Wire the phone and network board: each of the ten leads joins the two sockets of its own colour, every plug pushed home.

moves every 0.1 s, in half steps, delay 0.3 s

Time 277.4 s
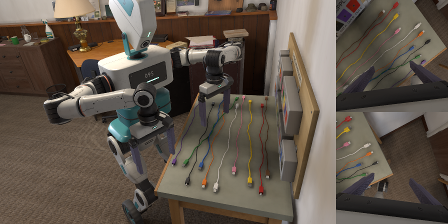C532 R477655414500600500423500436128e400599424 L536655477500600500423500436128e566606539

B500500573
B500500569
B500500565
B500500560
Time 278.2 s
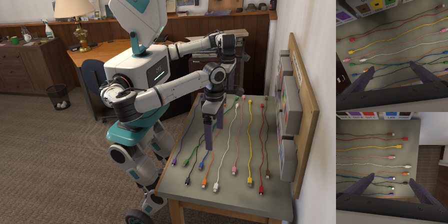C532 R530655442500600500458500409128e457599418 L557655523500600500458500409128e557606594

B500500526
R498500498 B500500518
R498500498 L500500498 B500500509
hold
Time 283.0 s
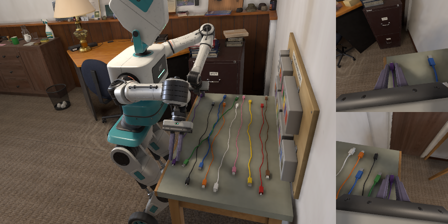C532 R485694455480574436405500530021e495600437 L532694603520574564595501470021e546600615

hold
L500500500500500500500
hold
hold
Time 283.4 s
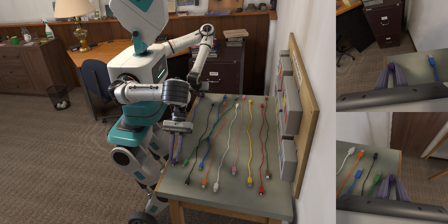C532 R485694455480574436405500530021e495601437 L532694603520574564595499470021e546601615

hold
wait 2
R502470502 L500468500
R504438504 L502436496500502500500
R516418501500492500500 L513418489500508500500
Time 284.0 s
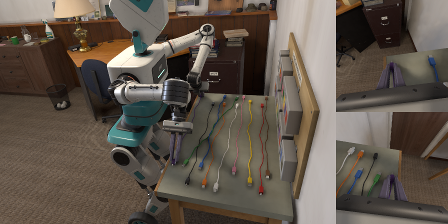C532 R485694455480574436405500530014e495601437 L532694602520574564595500470014e546601615

R532414496498484502500 L529416484502516500500
R551434491498474502500e474452500 L546436475502526500500e478454507
R567460488498466500500e482468501 L562460468502534500500e486468499
R575476489500464500500e488482501 L568474461502536500500
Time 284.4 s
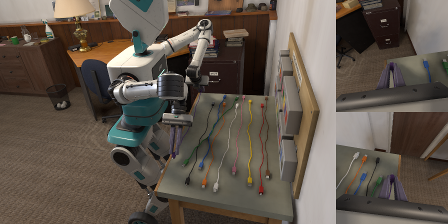C532 R488680455483575436403500526014e489590435 L535680601523575562594499466014e541590620

R578480491500464500500 L567482459500536500500
R576482493500462500500 L565484460500538500500
R576484497500462498500 L563482458500538498500
R576484499500462498500 L561482454500538498500
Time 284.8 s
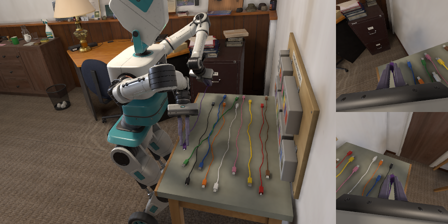C532 R501672453496575433400499505014e486585435 L546672594536574557584500446014e539586620

R574484501500462500500 L559484452498538500500
R573482505500464500500 L555484452498538500500
R573482507500464498500e486490495 L553482452500538498500e493492509
R571482507500462498500 L553482448500538498500e492492507
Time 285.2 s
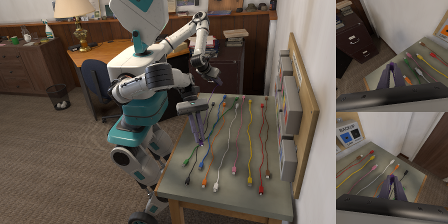C532 R517668452516575435403499476014e483584433 L560668585550574544566500424014e538584621

R569484509500462500500 L551484447500538500500e495496510
R569484513500462500500 L549482447500536500500
R567484516500462498500 L547482447498536500500
R565482516502464498500 L542484445498538500500
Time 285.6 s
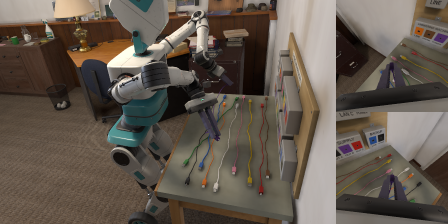C532 R534664454533574442414500450014e480582432 L572664574561574528541500409014e537583623

R563482520502464500500 L538484445500538500500
R561482520500462500500 L536482445500538498500
R560486522500462498500 L536484445500538500500
R563488520500464498500 L540488443500538500500
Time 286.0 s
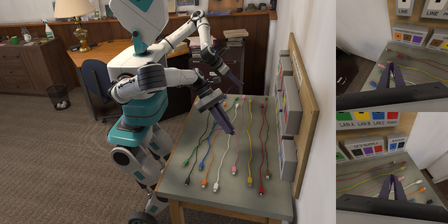C532 R551660457550575456434500425014e477583429 L584660560566575507510500401014e536583626

R569494515500466500500 L546494443498536500500
R573508507500472500500e514514503 L553508450498528500500e511512487
R572520499500480500500e523516509 L557518460500518498500
R564528492500490500500e527518510 L558526470500510498500
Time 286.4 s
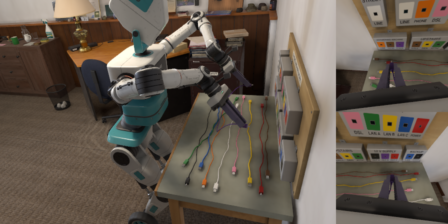C532 R563657461559574469454500411014e476585427 L591657549566575490485501401014e536585627

R555530486 L555530478
R549530485 L549530483
R543528485 L543528485
R525516490 L526516492
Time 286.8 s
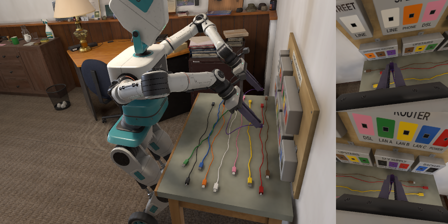C532 R578661461563575479469500405014e481588429 L604660540564574480470500405014e540588622

hold
hold
hold
hold
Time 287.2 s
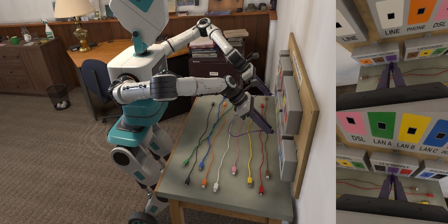C532 R588666458563575479469500405014e487592431 L613666536564574480469500405014e543593617

L500500500
R502500500 L502500498
R506500498 L506500496
R510500497 L510500495
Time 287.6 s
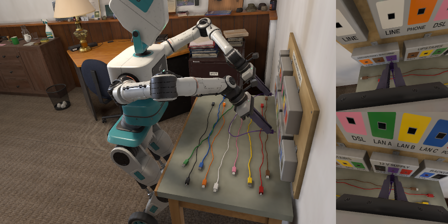C532 R587666458563575479469500405014e487592431 L613666537564574480469500405014e543593617

R510500497500498498500 L510500495
R508500497 L508500495
R508500495 L510500497
R510500495 L510500497
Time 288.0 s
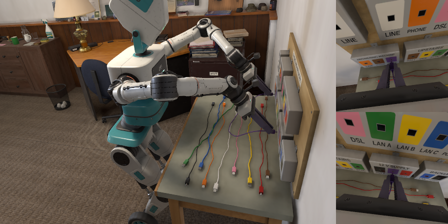C532 R589666458563575479469500405014e487593432 L614666536564574480469500405014e543593616

R512500497 L510500497
R512500497 L512500497
R514500497 L516500495
R516502495 L518500495
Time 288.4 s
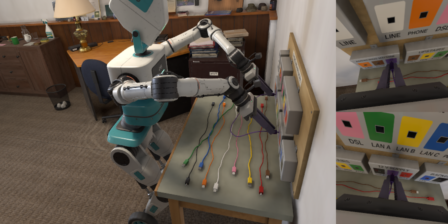C532 R591666457564574479469500405014e488593432 L616666535564574480469500405014e544594615

R520502495 L520500495
R522502495500500498500 L522500495
R524502492 L524500494
R524502492 L524500494
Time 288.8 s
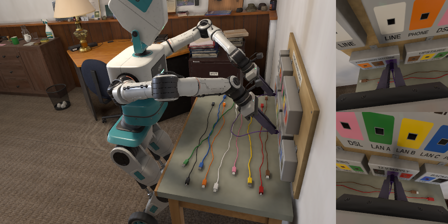C532 R591666457563575479469500405014e488594433 L617666535563575480469500405014e544594613

R526502492 L528500492
R528502492 L530500492
hold
R528502492
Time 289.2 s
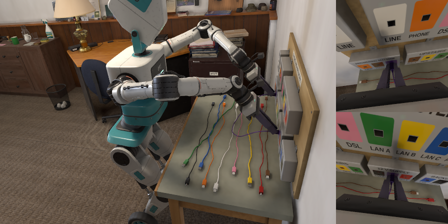C532 R592666457562575480469500405014e489594433 L617666535562576480469500405014e544595613

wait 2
R516502495 L518500495
R506502500500500494511 L506500500498500494511
R502502500 L504500500498500496500
hold
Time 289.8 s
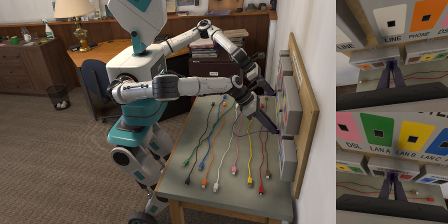C532 R592666457562576480469499405014e490594433 L617666535562576480469501405014e544595612

hold
hold
hold
R496496500 L494496502
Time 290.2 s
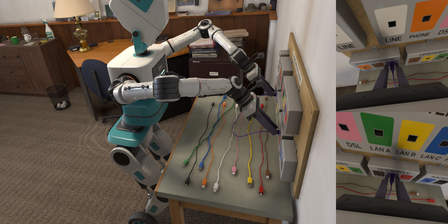C532 R593666457564574479469500405025e489594432 L618666535563575480469500405025e544594613

R474476508 L473474510
R451452515 L451450517
R433438516502506500500 L436436528500494500500e472454538
R429440511502512500500 L436440538498486500500e468454536
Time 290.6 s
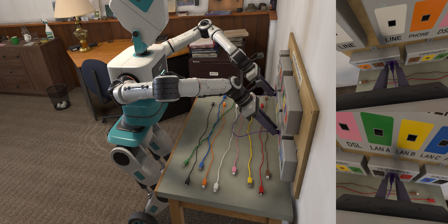C532 R592665457564574479469500405025e488594432 L617665535563575480469500405025e544594614

R438458496502522498500 L455458545496474500500
R449478483504532496505e482476501 L475480552496466500503
R460492475504536496500e492480507 L487494553496462498500
R464498472504538496500 L493502553496462498500
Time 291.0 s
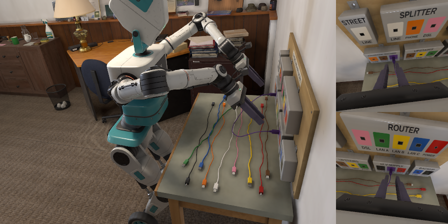C532 R577653459563574476463501407025e480586429 L604652542566574483476499403025e538585622

R466502472504538496500 L495504550496462498500
R466506472504536496500 L493506549496462498500
R464508474504536496500 L489506549496462498500
R464506474504536496500 L487506549496462498500
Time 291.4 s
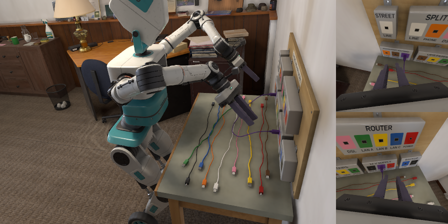C532 R568651454558572461439506421030e477583429 L601651554569572500505495400028e536583624

R462506476506536496500 L485506549496464498500
R460506479504536494500 L483508547496464500500
R461508481504536494500 L481508547496462500500
R461510481504536496500 L481508545496462498500
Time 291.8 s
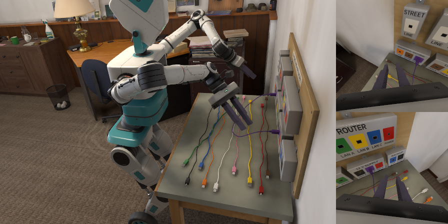C532 R560652448548571449420511441030e478582430 L599652565568572517533491406028e536582623

R463510480504536496500e509496507 L481510543496462498500
R467514482504536496500e511498509 L481512543496462498500
R473520482504536496500 L487518539496464498500
R481526481504534496500 L496524532496464498500
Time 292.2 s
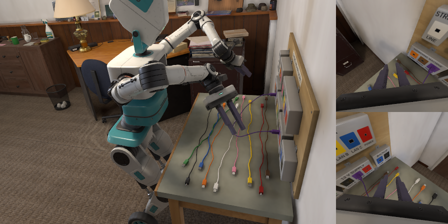C532 R551654444536571440408517465030e479582431 L594654575561572533558487420028e537582623

R507538478504530496500 L517536521496466498500
R532550474504524496500 L539548509496474498500e522526464
R554554474502512498500 L556554494498486500500e523530456
R565548478 L567550482
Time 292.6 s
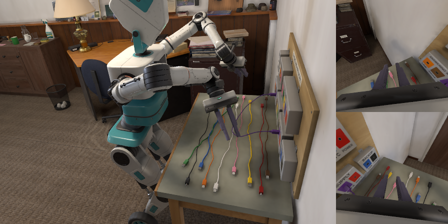C532 R546659440521572434403521492030e483584433 L593658583551573546578484440028e538584621

R569546479 L571548477
R571548479 L573550475
R571548477 L573550475
R569546477 L571548475
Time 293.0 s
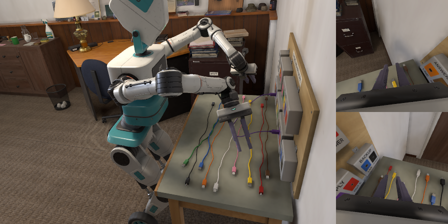C532 R558670434516573433402522501030e491591436 L606670581545573551584483449028e544592611

R557538482 L559540480
R543528489 L545530485
R524514494 L525514490
L508504495
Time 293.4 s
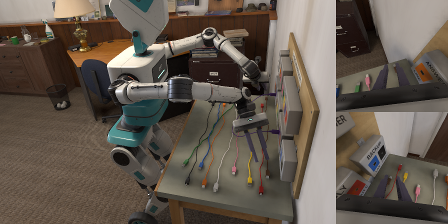C532 R575682429516573433402522501030e501603444 L622682576545573551584484449028e548605597

hold
hold
R502514500 L502514500
R502528500 L500528500
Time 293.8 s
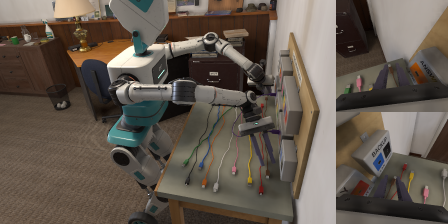C532 R577684428517573433403522500030e502606445 L625684575546573550584483448028e548608594

R500534500 L500534498e502530504
R498532500 L500532498
R500530500 L498530502
R500524500 L498524500
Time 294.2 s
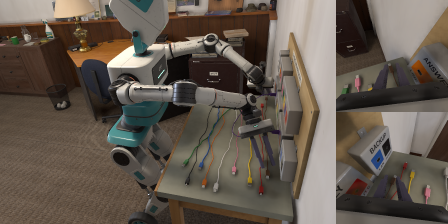C532 R578688428517573433403522500030e503608446 L625689574546573550583483448028e549612594

R500514500 L500514498
L500504500
hold
R500506500500500500470 L502500500500500500472
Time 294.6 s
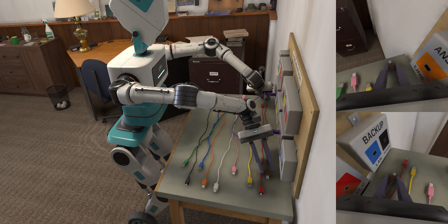C532 R577693428517572433403523500030e504611446 L625694575546573550584483448028e549615594

hold
hold
hold
hold
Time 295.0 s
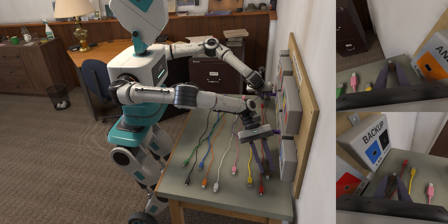C532 R577693428517572433403522500030e504611447 L625694575546573550583483448028e549615593

hold
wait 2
R488478505 L486476503
R473450512 L470448508
R451430517500502502500 L451430513500498500500
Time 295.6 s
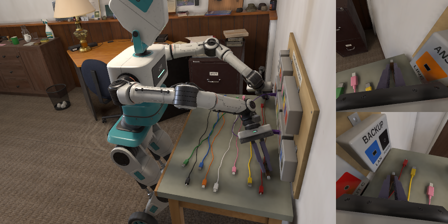C532 R578693428517572433403523500014e504611447 L625693574546573550583483448014e549615593

R431432521500504504500 L431432517500496502500
R413452524500508506500 L413454522502494504500
R399474525503512508500 L402474527502490506500
R393486525503514510500 L396486529503490508500
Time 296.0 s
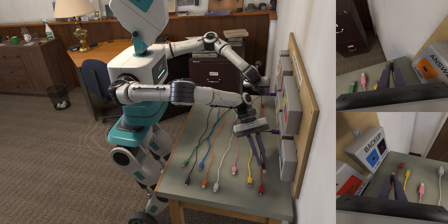C532 R570682431516572433402522500014e498601441 L617682576547573550583482448014e548603603

R391488525501514510500 L394490529505490508500
R391490525501512510500 L394490529505490508500
R392490527501512510500 L394488529503490508500
R392488527501514510500 L394488527503490508500e489482523
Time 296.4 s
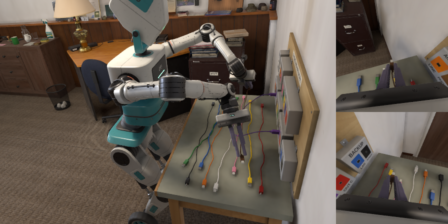C532 R551676436509574433402518507014e493596436 L598676581542574552586485451014e546598611

R392488527501514510500 L394488527505488508500e491482515
R394488527501512510500 L394490527505488508500e489474509
R394488529501512510500e484470503 L396490527505490508500e486466503
R392486529503514510500e484464507 L394488527505490508500e488474503
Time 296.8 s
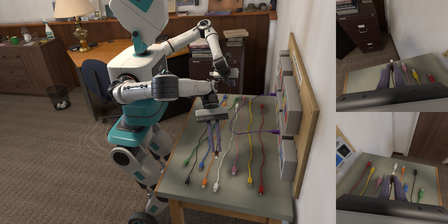C532 R527674442499574433402512515014e487593432 L575674588535575556590490457014e543594619

R392488529503514510500e488478503 L394490527502490506500e488472497
R398500529501512510500 L399502525502490506500e491470487
R407518524501512510500 L409518522503490508500e499488478
R437546516 L437546516
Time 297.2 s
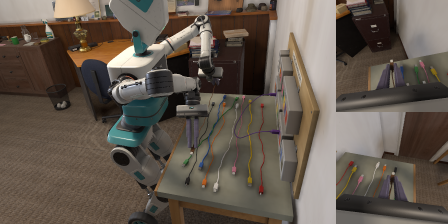C532 R504671448489575435403506523014e483587431 L551671594528574561593495463014e540589620

R466568508502506504500 L467570510502496504500
R486578503 L488580505
R496576500 L498576500e527562484
R500558500 L500558500
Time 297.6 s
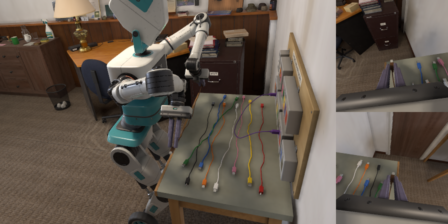C532 R484677453480574436405501530014e487592432 L532677599522574563595499468014e542589614

R500538500500498500510e512536499 L500540500498500500510
R500520500500498500507 L500520500498500500508
hold
hold
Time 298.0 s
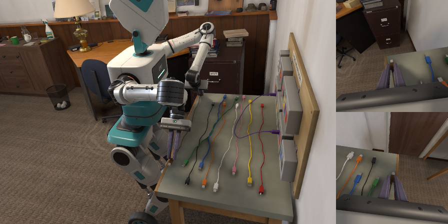C532 R483691453479574436405500532014e492602433 L531692599521574564595500469014e546600611

hold
R500500500
hold
hold
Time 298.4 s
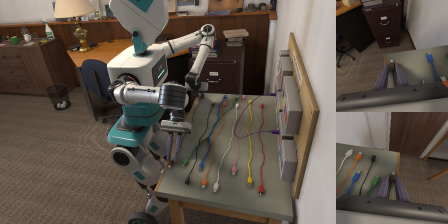C532 R483693453479574436405500531021e493603433 L531694599521574564595500469024e546601611

R500466500 L500468500
R506432498 L504436498
R525424486 L519426491
R548432475500500500500 L541432481
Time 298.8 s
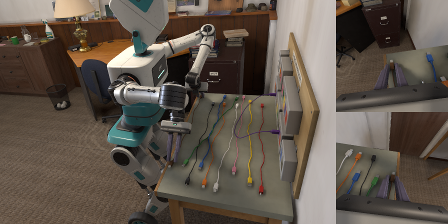C532 R483690453479574436405500531021e491601433 L531691599521574563595500469022e546599612

R566446466 L560446470502498500500
R578458461500498500500 L574460465
R583464458 L580464463500498500500e495480484
R583464458498496500500 L578466463
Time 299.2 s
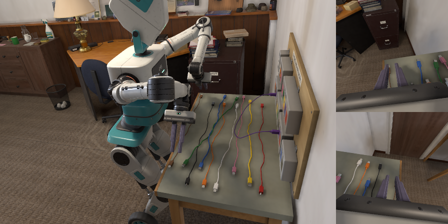C532 R490677450479575437405500531021e484593429 L538677596521575563595500469022e542591616

R581464459e501484508 L578466463500498498500
R583466458 L578466463
R583468458498496498500 L578466463
R583472458 L578470463500500498500
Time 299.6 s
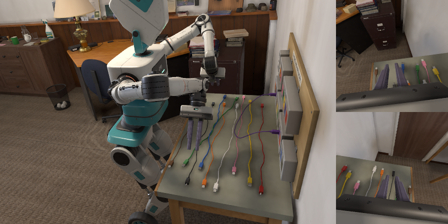C532 R508668440480575437404499529021e480590427 L555669588519575564596500471022e541587614

R584484460 L578480465
R584502464 L580494465500500500500
R576524469 L576516469
R568542473 L566536474500500498500
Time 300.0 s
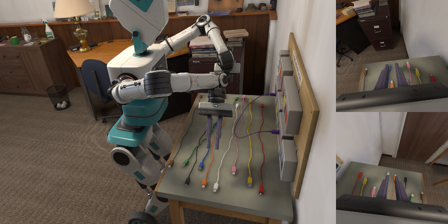C532 R527661431481574436404500528021e482588430 L572662579518575564596500472022e542587606

R563554480500496498500 L557552478
R557562484 L549560483
R553564484 L545564485
R551562485 L543566487
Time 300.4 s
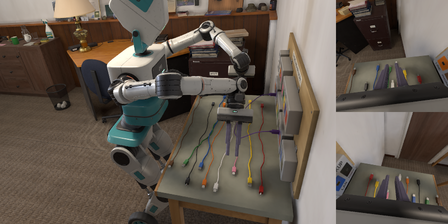C532 R543667424481574436404499528021e491593435 L588666573517575564596501473022e545593596

R545554487 L535556490
R536542492 L527542490
R520524497 L516524495
hold
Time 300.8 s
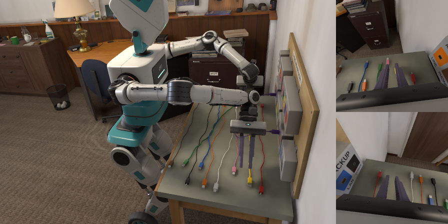C532 R555680420481574436404499528021e499603441 L597680570517575564596501473022e547604587

hold
R500500500
R500504500 L500502500
R500514500 L500514498
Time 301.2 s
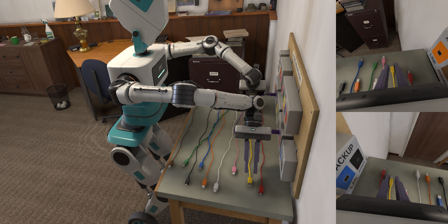C532 R558684420482574436404500527021e502608444 L600685569518575564596500473022e547609583

R500526500 L500528500
R502534502 L500532500
R500534502 L500532500
R500528500 L500528500
